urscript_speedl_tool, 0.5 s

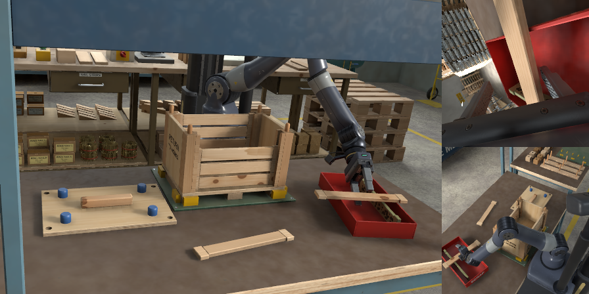R 492 573 1281, 6 57 -82, -5 82 57, 82. Base. Camera 635, 3 34 94, 99 -10 0

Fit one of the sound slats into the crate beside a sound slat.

speedl(in_tool([-0.001, 0.001, 0.002, 0.00, -0.01, 0.01]), a=5)
rq_move(154)
set_base([0.000, 0.000, 0.000])
